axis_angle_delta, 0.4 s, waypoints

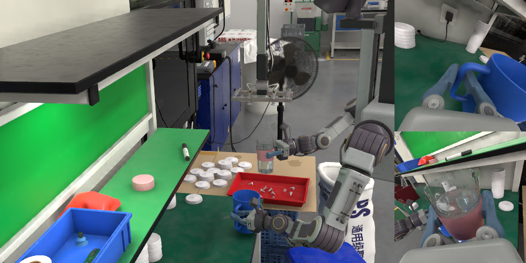R 472 -51 258, 60 80 0, 80 -60 0, 70. L 462 207 114, 100 0 -8, 1 -100 8, 3. Base. Camera -236 1458 937, 53 -78 -33, -84 -55 -4

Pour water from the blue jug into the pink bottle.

right position: -2.9 1.4 0.7; rotation: 0.00 0.00 1.00 6.9; gripper: 3.2
left position: 0.9 0.3 -2.3; rotation: 0.99 0.13 0.00 2.4; gripper: 2.1
base: 0.0 0.0 0.0
